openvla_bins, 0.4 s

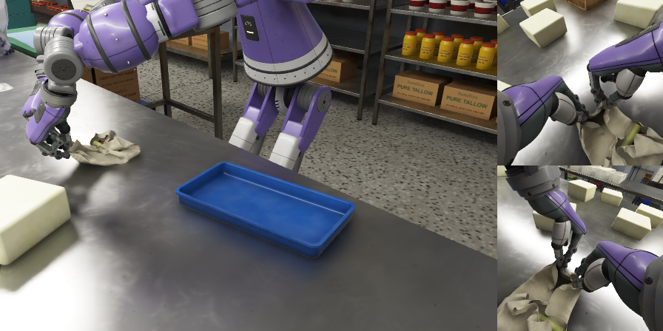R -419 -59 1018, 35 87 35, -56 49 -66, 0, tips 15 38 125, 24 50 126, 6 49 126, -10 43 55. L -393 -34 975, 21 61 77, 87 -48 13, 0, tips 16 -40 125, 23 -46 124, 6 -50 127, -10 -43 56. Base. Camera 466, 0 -89 -46

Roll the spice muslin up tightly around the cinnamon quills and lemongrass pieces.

133 104 128 136 103 110 0 128 128 128 128 128 128 128 128 128 128 128 128 142 100 124 130 126 141 0 128 128 128 128 128 128 128 128 128 128 128 128 128 128 128
